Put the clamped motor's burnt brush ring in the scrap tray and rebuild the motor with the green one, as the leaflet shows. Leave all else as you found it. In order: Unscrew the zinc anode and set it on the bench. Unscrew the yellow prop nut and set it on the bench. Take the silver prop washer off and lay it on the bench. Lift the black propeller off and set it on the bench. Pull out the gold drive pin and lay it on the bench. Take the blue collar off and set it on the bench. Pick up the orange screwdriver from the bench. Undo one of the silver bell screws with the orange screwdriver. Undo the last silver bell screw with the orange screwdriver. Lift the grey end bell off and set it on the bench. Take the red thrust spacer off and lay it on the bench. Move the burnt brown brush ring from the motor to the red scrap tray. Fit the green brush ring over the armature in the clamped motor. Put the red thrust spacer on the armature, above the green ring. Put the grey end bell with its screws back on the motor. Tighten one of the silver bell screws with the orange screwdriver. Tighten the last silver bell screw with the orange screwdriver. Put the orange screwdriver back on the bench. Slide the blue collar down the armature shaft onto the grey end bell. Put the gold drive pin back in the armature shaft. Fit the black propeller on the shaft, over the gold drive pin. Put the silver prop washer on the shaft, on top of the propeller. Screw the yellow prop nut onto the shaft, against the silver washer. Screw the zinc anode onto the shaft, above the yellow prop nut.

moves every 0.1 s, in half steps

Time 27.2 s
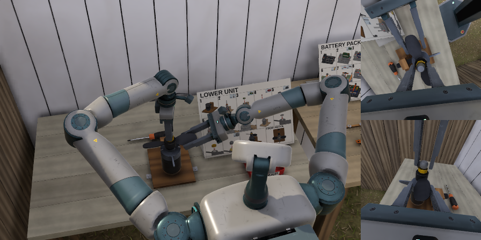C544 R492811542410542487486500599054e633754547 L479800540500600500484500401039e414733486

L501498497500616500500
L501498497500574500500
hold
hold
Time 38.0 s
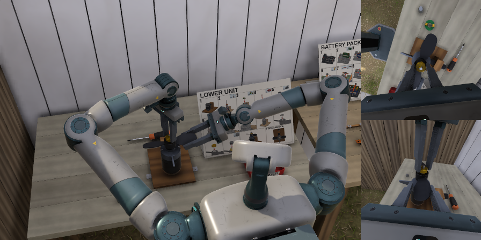C544 R492811542410542487486500599054e633754547 L479803540500600500433500575034e413739487

hold
L501500497500454500500e504488500
L501500497500410500500
L501500497500372500500
L501500497500362500500e507476496
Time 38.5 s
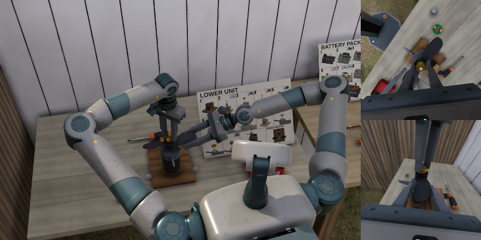C544 R492811543410542488486500599054e632754547 L479803540500600500410500544034e413736487

L501500497500360500500
L501500497500360500500e510468494
L501500497500360500500
L501500497500360500500
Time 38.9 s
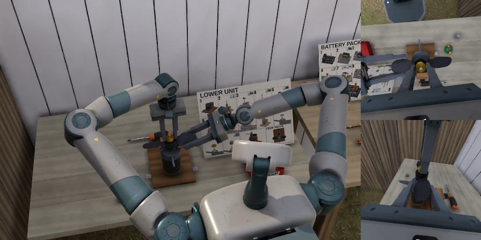C544 R492811542410542487486500599054e633754547 L479803540500600500406500465034e415731485

L501500497500360500500e510470494
L501500497500360500500
L501500497500360500500e516464495
L501500497500360500500
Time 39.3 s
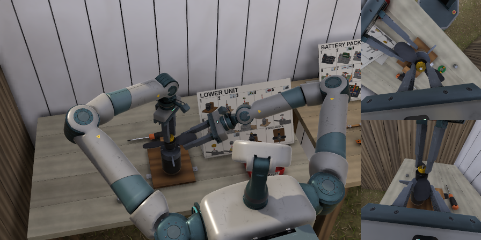C544 R492811542410542487486500599054e633754547 L479803540500600500460500408034e416725484

L501500497500360500500
L501500497500360500500e520466494
L501500497500360500500
L501500497500360500500e525460494
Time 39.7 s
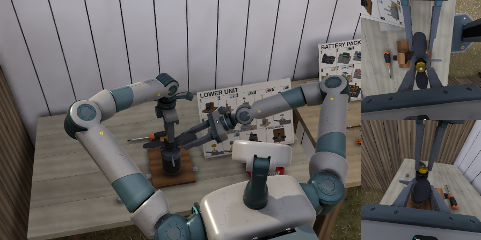C544 R492811542410542487486500599054e633754547 L479803540500600500539500408034e419719482

L501500497500362500500
L501500497500362500500e529458493
L501502497500360500500
L501502497500360500500
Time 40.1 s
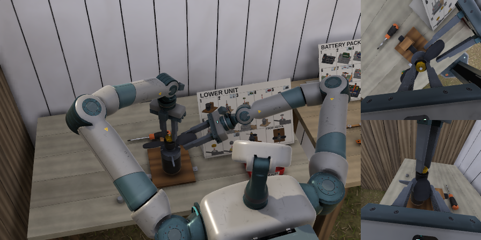C544 R492811542410542487486500599054e633754547 L479803540500600500593500464034e423712480

L501502497500360500500e537458495
L501502497500360500500
L501502497500360500500
L501502497500360500500e549454495
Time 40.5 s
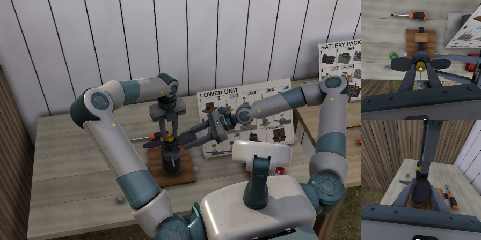C544 R492811542410542487486500599054e633754547 L479803540500600500594500534034e429704478

L501502497500362500500
L501502497500362500500
L501502497500360500500
L501502497500360500500
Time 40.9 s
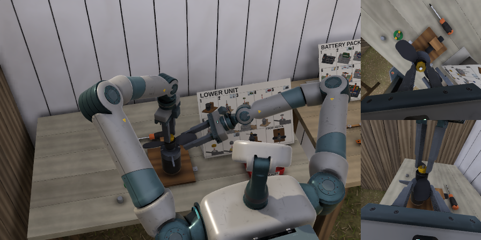C544 R492811542410542487486500599054e633754547 L479803541500600500541500591034e438696476

L501502497500360500500
L501502497500368500500e555472500
L501502497500406500500
L501502497500450500500
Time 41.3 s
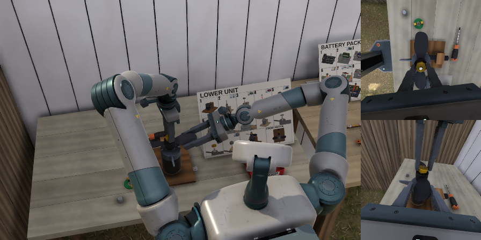C544 R492811542410542487486500599054e633754547 L479803541500600500464500593034e447689475

hold
hold
hold
L501502497500500500510
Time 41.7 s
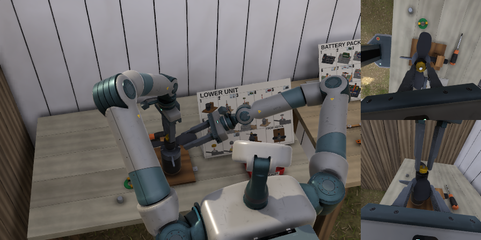C544 R492811542410542487486500599054e633754547 L479803541500600500452500587034e448689475

hold
hold
hold
L501498497500508500500e485514510
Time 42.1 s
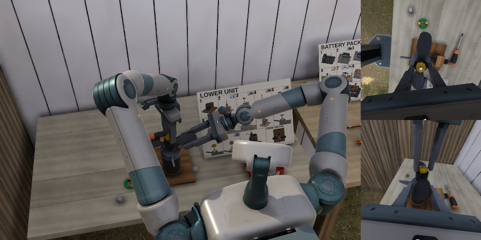C544 R492811542410542487486500599054e633754547 L479803541500600500451500587044e448689475

L502500496498548501500e434548516
L502500496500592500500e382594528
L497500499500626500500e363620531
L493498500502638499500
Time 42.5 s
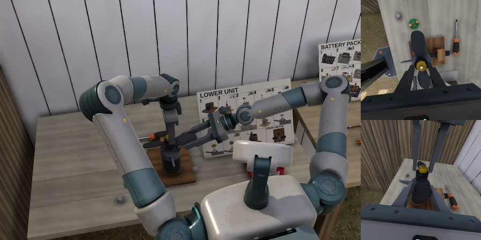C544 R492811542410542487486500599054e633754547 L480803540500600499491501600044e434700478

L493498500503642501500
L499496498500644500500
L503496498500644500500
L502498499500644500500
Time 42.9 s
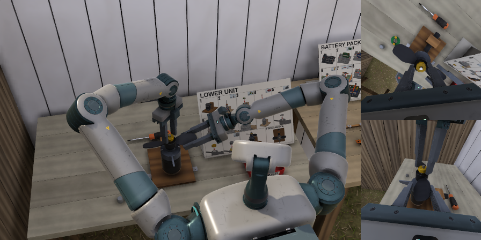C544 R492811542410542487486500599054e633754547 L479803540500600500567500574044e423712480

L501500497500644500500
L501500497500644500500e478546514
L501500497500644500500
L501498497500644500500
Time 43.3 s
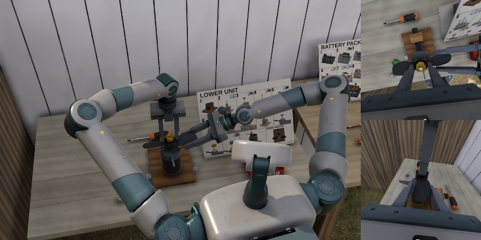C544 R492811542410542487486500599054e633754547 L479803541500600500600500500044e419720482

L501500497500644500500e484542512
L501498497500644500500
L499498498500644500500
L501498497500644500500e490540514
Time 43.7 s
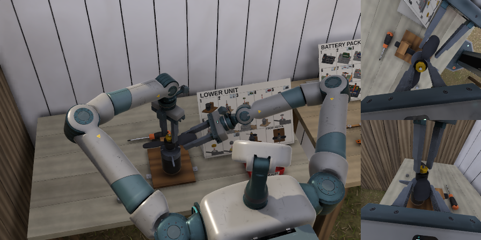C544 R492811542410542487486500599054e633754547 L479803540500600500567500426044e416726484

L501498497500644500500
L501500497500644500500e493534512
L501500497500644500500
L501498497500644500500
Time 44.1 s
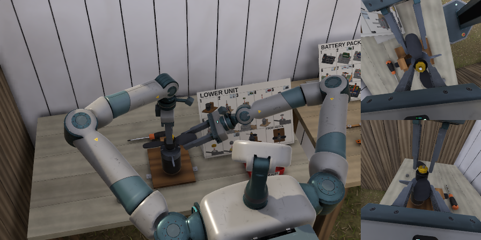C544 R492811542410542487486500599054e633754547 L479803540500600500490500400044e414732485

L501498497500644500500e496532512
L499498498500638500500
L499500498498598501500
L502498499501554502500
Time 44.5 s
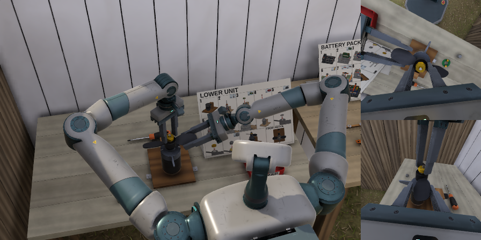C544 R492811542410542487486500599054e633754547 L479803540500600500423500436044e413737486

L502498499
L501498497501504502460
L501498497500500500460
L501498497500500500465
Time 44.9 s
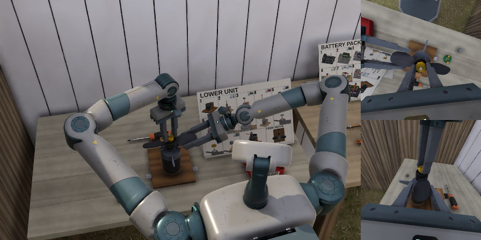C544 R492811542410542487486500599054e633754547 L479803541500600500418500442034e413737487

hold
L501498497500492500500
L501498497500452500500
L501498497500408500500e508480497
L501498497500374500500
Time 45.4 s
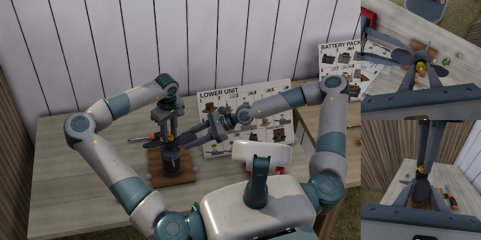C544 R492811542410542487486500599054e633754547 L479803541500600500433500426034e413736487

L501498497500360500500
L501498497500356500500e508472495
L501498497500356500500
L501500497500356500500e510468494
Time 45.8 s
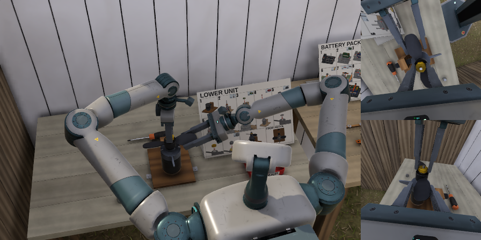C544 R492811542410542487486500599054e633754547 L479803541499600500508500400034e415731485

L501500497502356499500
L501500497502356499500e512466492
L501500497502356499500
L501500497502356499500
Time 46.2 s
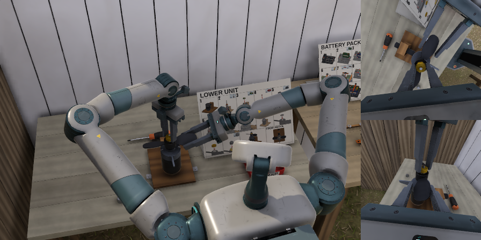C544 R492811542410542487486500599054e633754547 L479803540500600500572500431034e417725484

L501500497500354500500e520464494
L501500497500354500500
L501500497500356500500
L501500497500356500500
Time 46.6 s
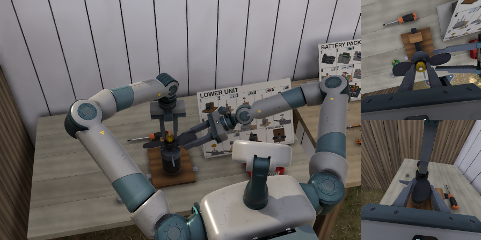C544 R492811542410542487486500599054e633754547 L479803541500600500598500518034e420718482

L501500497502356499500e526458493
L501500497500356500500
L501500497500356500500
L501500497500356500500
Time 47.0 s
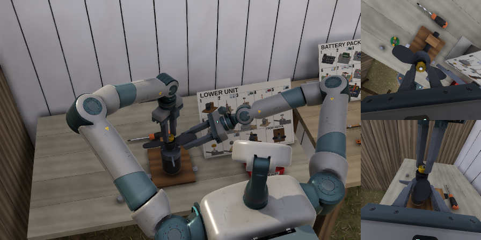C544 R492811542410542487486500599054e633754547 L479803541500600500562500579034e424711480

L501500497500354500500e541454493
L501500497501356502500
L501500497501362502500
L501500497501402502500
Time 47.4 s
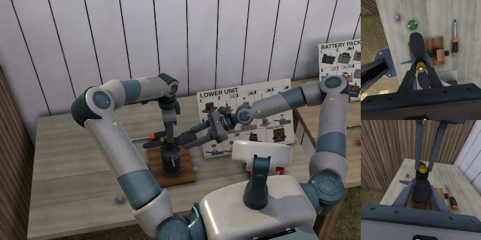C544 R492811542410542487486500599054e633754547 L479803540500600500473500596034e431702478

L501500497500446500500
hold
hold
hold
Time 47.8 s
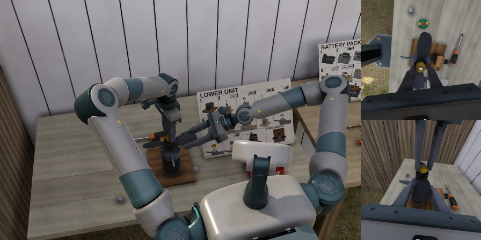C544 R492811542410542487486500599054e633754547 L479803541500600500451500587034e433700478

L501500497500502500510
hold
hold
hold
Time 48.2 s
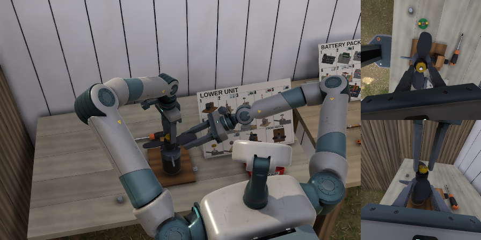C544 R492811542410542487486500599054e633754547 L479803540500600500452500587044e433700478

L499498498500508500500
L499498498500546500500
L499500498500592500500
L501500497500626500500
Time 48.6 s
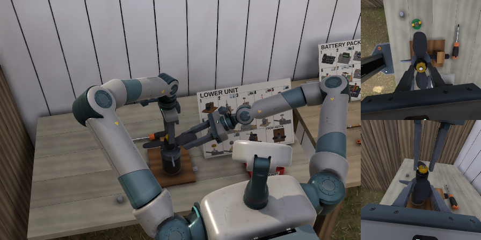C544 R492811542410542487486500599054e633754547 L479803541500600500480500598044e431703478

L501500497500640500500
L501498497502642499500e464550514
L501498497502644499500
L501498497500644500500
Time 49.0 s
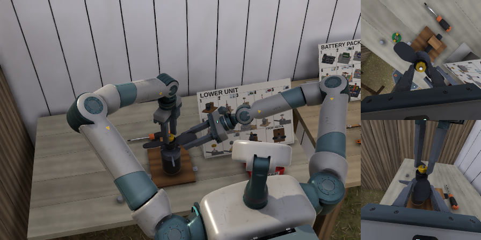C544 R492811542410542487486500599054e633754547 L479803540500600500550500587044e424711480

L499498498500644500500
L499498498500644500500e478546514
L499498498500644500500
L501498497500644500500
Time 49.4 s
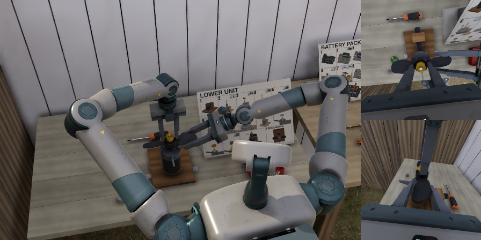C544 R492811542410542487486500599054e633754547 L479803540500600500599500511044e420718482

L501498497500644500500
L501500497500644500500e485542514
L499500498500644500500
L501500497500644500500
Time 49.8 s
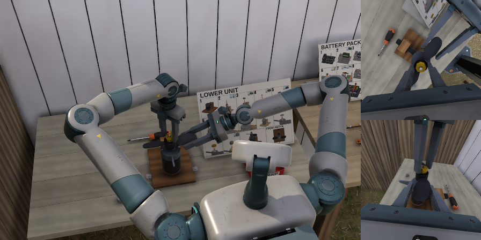C544 R492811542410542487486500599054e633754547 L479803541500600500581500442044e417725484

L501498497500644500500e489538512
L501498497500646500500
L501498497500646500500
L501500497500644500500e493536512
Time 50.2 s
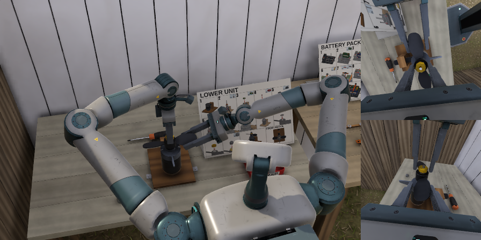C544 R492811542410542487486500599054e633754547 L479803540500600500500500400044e414731485

L501500497500644500500
L499498498500644500500
L501498497500636500500e498530511
L501498497498598501500
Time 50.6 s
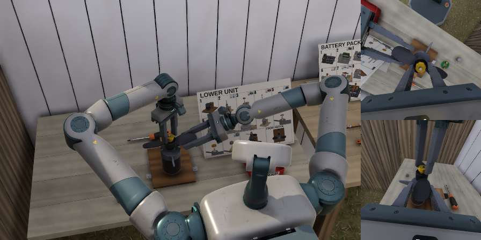C544 R492811542410542487486500599054e633754547 L479803540500600500428500431044e413737486

hold
L502498499501518502500
L499498498501504502460
L499498498500500500460
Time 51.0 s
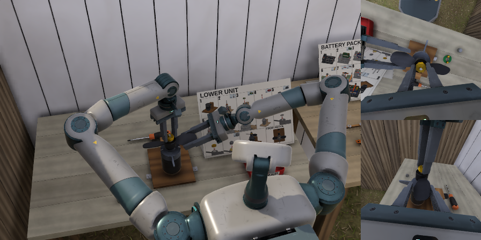C544 R492811542410542487486500599054e633754547 L479803540500600500418500442034e413737487

L499498498500500500490
L501498497500500500490
L501498497500492500490
L501498497500454500500
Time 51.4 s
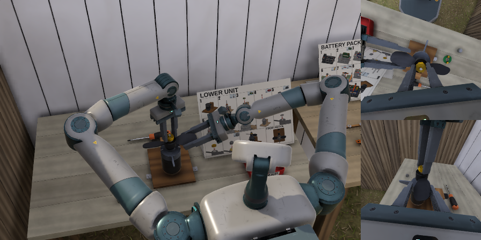C544 R492811542410542487486500599054e633754547 L479803540500600500420500440034e413738487

L501498497500408500500e505482497
L501498497500374500500
L501498497500360500500
L501498497500356500500e508472495
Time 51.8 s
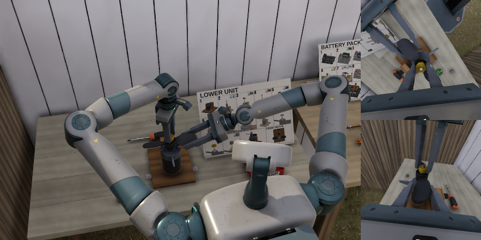C544 R492811542410542487486500599054e633754547 L479803541500600500476500403034e414734486

L499498498500356500500
L501498497500356500500e512464492
L501498497500356500500
L501498497501356502500
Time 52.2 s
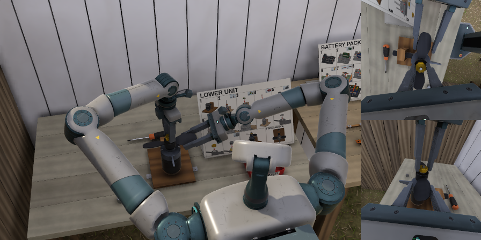C544 R492811542410542487486500599054e633754547 L479803541500600500556500417034e415728485

L501500497500356500500
L501500497500356500500e515466493
L500500496502354499500
L500500496500354500500
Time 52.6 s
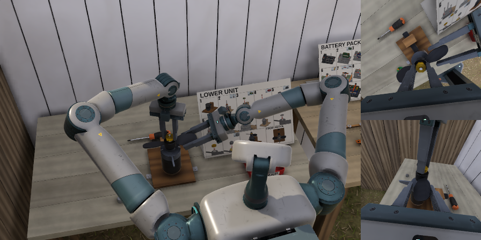C544 R492811542410542487486500599054e633754547 L479803541500600500597500476034e418722483

L501500497500356500500e522462493
L501500497500356500500
L501500497500356500500
L501500497500354500500
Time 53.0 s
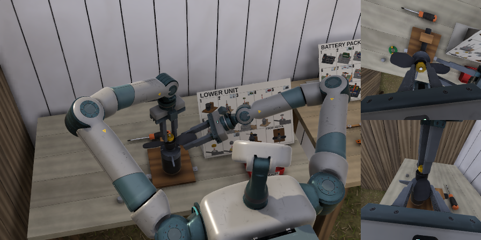C544 R492811542410542487486500599054e633754547 L479803541500600500577500564034e421715481

L501500497500356500500e534456495
L501500497500356500500
L501500497500356500500
L501500497500356500500
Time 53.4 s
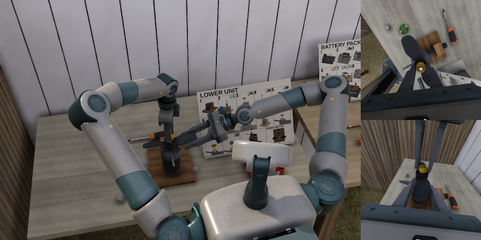C544 R492811542410542487486500599054e633754547 L479803541500600500504500600034e426707479

L501500497500362500500
L501500497500402500500
L501500497500446500500
hold
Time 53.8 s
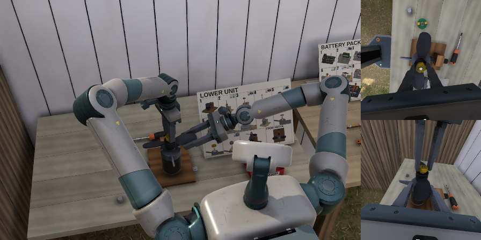C544 R492811542410542487486500599054e633754547 L479803540500600500452500588034e432701478

hold
hold
hold
L501500497500502500510
hold
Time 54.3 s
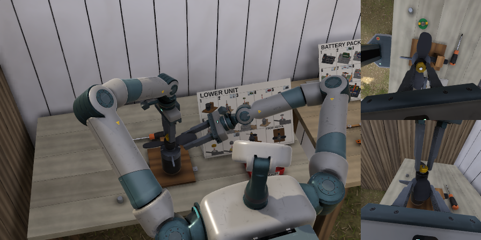C544 R492811542410542487486500599054e633754547 L479803540500600500451500587036e432701478

hold
hold
L501498497500524500500
L501498497500566500500
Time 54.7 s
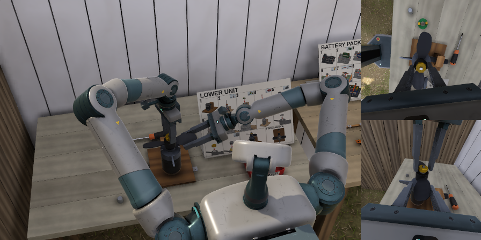C544 R492811542410542487486500599054e633754547 L479803540500600500454500589044e432702478

L501498497500604500500
L499498498500626500500e468546516
L499500498500634500500
L499500498500636500500
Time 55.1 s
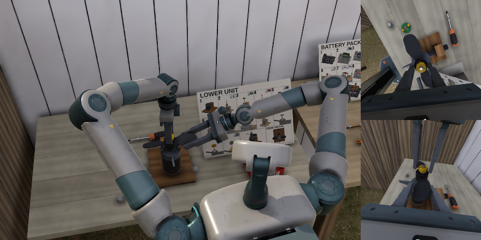C544 R492811542410542487486500599054e633754547 L479803540500600500517500599044e426708479

L499498498500636500500
L501498497500636500500e474546514
L501498497500636500500
L501500497500636500500
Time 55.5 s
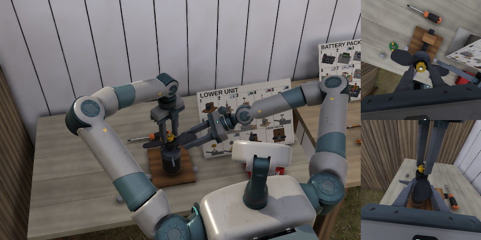C544 R492811542410542487486500599054e633754547 L479803541500600500576500565044e421715481

L501498497500636500500e480542513
L501500497500636500500
L501498497500636500500
L501500497500636500500e486538511
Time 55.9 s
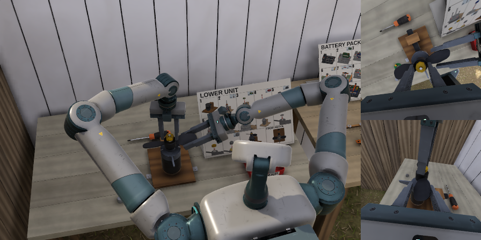C544 R492811542410542487486500599054e633754547 L479803540500600500598500482044e418722483

L499498498500634500500
L499498498500634500500
L501498497500636500500
L501498497500636500500e493532512
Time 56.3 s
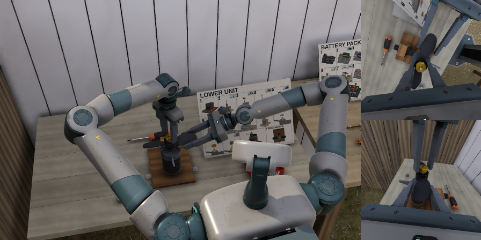C544 R492811542410542487486500599054e633754547 L479803540499600500558500418044e415728484

L502500499500636500500
L501498497500636500500
L501500497500636500500
L501498497500636500500e496534512
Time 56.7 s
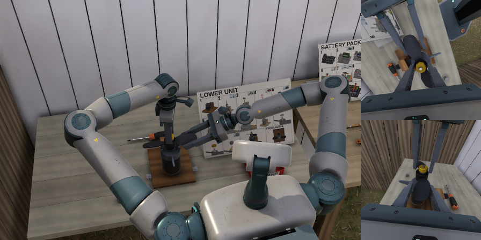C544 R492811542410542487486500599054e633754547 L479803540500600500482500402044e414733486

L499498498500612500500
L501498497498570501500
hold
hold
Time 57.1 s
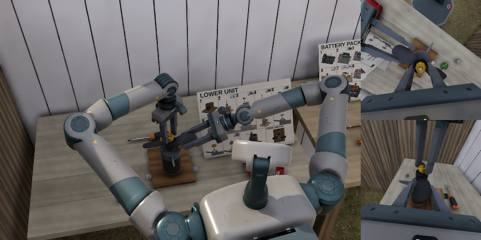C544 R492811542410542487486500599054e633754547 L479803540500600500437500422044e413736487

L501498497500502500460
L499498498500500500460
L499498498500500500462
hold
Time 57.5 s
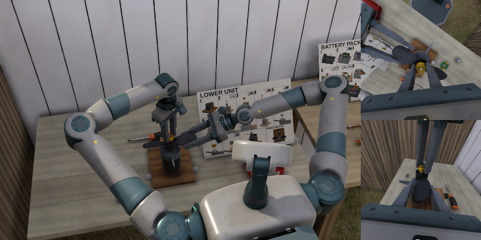C544 R492811542410542487486500599054e633754547 L479803540500600500437500423033e413737487

L501496497500490500500
L501492497500476500500
L501490497502444499500e505482497
L501490497503408501500e507476496
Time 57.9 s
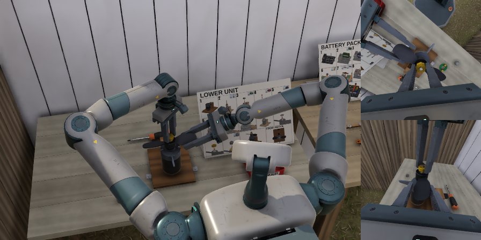C544 R492811542410542487486500599054e633754547 L479803540500600500443500418033e413736486

L501490497501378502500e510466494
L501490497501362502500e511468495
L501490497500358500500e513466494
L501490497502356499500e512466492
